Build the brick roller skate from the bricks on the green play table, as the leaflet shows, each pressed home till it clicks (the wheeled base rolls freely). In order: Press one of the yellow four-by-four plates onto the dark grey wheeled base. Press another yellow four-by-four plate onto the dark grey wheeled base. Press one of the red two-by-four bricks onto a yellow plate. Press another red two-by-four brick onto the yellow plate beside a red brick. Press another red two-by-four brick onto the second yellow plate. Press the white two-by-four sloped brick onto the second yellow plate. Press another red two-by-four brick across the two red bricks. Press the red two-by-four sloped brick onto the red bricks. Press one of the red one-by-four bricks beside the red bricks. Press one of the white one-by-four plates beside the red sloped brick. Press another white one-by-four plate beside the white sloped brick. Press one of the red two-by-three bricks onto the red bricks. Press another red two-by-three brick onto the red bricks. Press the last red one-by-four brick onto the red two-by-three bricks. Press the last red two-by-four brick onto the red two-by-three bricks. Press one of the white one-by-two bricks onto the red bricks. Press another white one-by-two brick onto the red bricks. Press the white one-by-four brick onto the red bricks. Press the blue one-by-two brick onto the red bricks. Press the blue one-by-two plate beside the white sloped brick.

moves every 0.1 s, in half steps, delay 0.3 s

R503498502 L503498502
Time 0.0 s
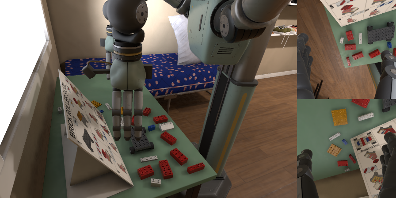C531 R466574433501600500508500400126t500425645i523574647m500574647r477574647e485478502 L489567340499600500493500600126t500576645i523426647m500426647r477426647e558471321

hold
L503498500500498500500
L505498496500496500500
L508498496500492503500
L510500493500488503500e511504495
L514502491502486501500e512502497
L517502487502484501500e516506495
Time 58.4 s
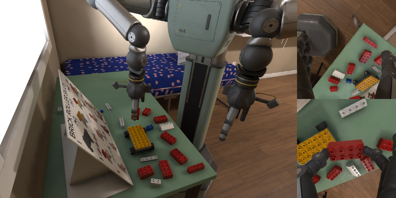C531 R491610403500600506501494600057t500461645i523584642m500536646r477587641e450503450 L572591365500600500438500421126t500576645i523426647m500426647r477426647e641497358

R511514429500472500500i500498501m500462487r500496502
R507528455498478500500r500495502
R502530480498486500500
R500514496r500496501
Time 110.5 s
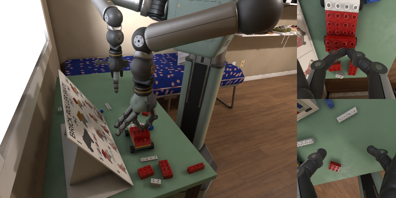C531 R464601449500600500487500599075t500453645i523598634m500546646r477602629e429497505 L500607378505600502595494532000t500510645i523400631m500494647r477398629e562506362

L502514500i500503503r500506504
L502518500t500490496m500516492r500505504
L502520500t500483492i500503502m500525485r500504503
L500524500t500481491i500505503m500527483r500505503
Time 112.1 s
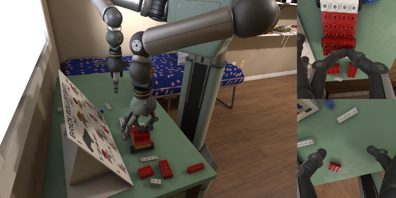C531 R464602449500600500487500599075t500453645i523598634m500546646r477602629e429497504 L500610379508600503595492531000t500509643i523422645m500498646r477420644e561509363

Lm500525484
L504500500
Lm500526484
hold
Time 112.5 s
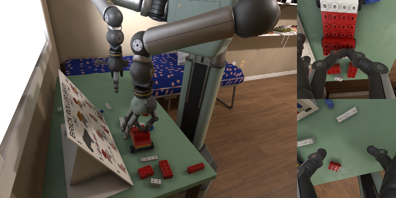C531 R464601449500600500487500599075t500453645i523598634m500546646r477602629e429497505 L500610379507600502595493531000t500509643i523422645m500497646r477422645e561509362

hold
L502500500
hold
L502498500
L502496500e494490505
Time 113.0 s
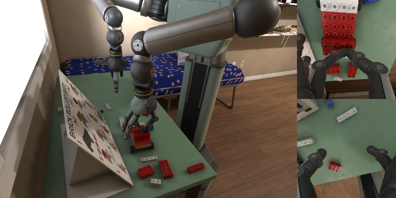C531 R464601449500600500487500599075t500453645i523598634m500546646r477602629e429497505 L501610379507600502595493531000t500508643i523422645m500497646r477422645e562508362

L502494500e493482507
Le496480504
L504490502
L504482500
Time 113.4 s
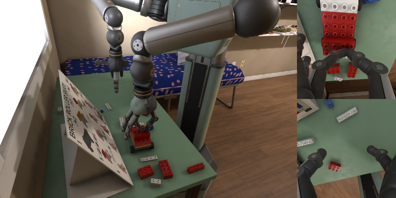C531 R464601449500600500487500599075t500453645i523598634m500546646r477602629e429497505 L501610379507600502595493531000t500508644i523422645m500497646r477423645e561508362

L496484496
L479492492
L477502492500500502500
L490510497t500487494i500504501m500522487r500504502
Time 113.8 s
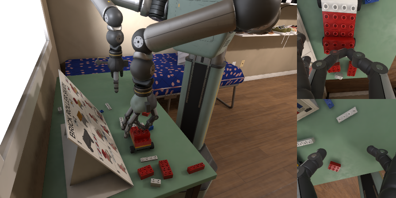C531 R464601449500600500487500599075t500453645i523598634m500546646r477602629e429497505 L501607379507600502595493531000t500508644i523422645m500497646r477423645e561504363

L502514498t500493497i500507503m500512493r500507503
L504512500t500500499m500502499
L504512500t500500499i500496498r500496498
L502512502t500500499i500489495r500489495
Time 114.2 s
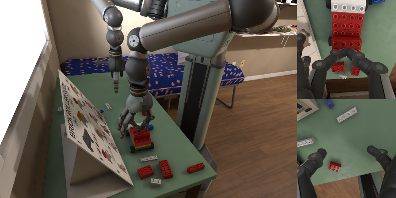C531 R464601449500600500487500599075t500453645i523598634m500546646r477602629e429497505 L497608377506600502595494531000t500508644i523423646m500497646r477423645e559505365

L504514502i500486494m500502499r500486493
L504518502t500491496i500489494m500512493r500488494
L504524500t500485493i500496498m500522487r500495497
L504528500t500483493i500501500m500525485r500502501
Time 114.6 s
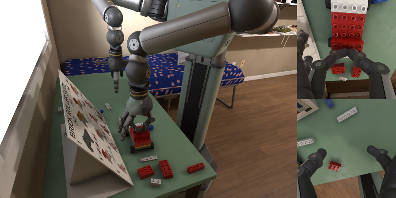C531 R464601449500600500487500599075t500453645i523598634m500546646r477602629e429497505 L497610377506600502595494531000t500511644i523423645m500497646r477423645e558506364

L502532498i500505503r500506503
L502536498t500484494i500505503r500506503
L502538500t500506503i500482487m500498502r500481487
Lt500503504
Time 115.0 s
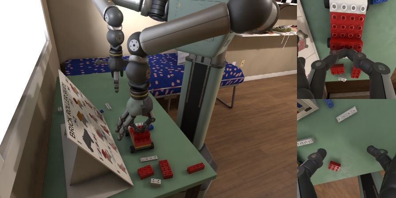C531 R465601449500600500487500599075t500453645i523598634m500546646r477602629e429497504 L497610377506600502595494531000t500509642i523414641m500497645r477414641e558507365

hold
Lt500502504m500498502
R500500498 L500502498500500500500
hold
